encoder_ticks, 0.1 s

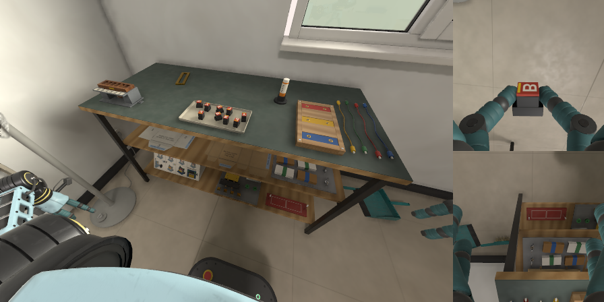R joints 32 111 -15 125 116 -95 -62, 324 -375 889, 0 0 -100, 0 100 0, 112, tips 19 -66 131, 19 66 131, -19 66 131, -19 -66 131. L joints -28 41 57 71 -135 90 -138, 155 693 566, 0 0 -100, 11 -99 0, 112, tips 19 92 115, 19 -92 115, -19 -17 134, -19 16 134. Torso joints 493. Base. Head 17 48. Camera 126 24 1191, 64 20 -74, 30 -95 0
2415,3309,1881,3475,3363,970,1342,112,19,-66,131,19,66,131,-19,66,131,-19,-66,131,1729,2518,2697,2854,516,3075,475,112,19,92,115,19,-92,115,-19,-17,134,-19,16,134,493,0,0,2048,2246,2594

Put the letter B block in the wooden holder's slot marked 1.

2413,3310,1883,3473,3363,970,1342,112,19,-66,131,19,66,131,-19,66,131,-19,-66,131,1729,2518,2696,2854,517,3075,476,112,19,92,115,19,-92,116,-19,-4,130,-19,2,129,517,0,0,2048,2245,2594
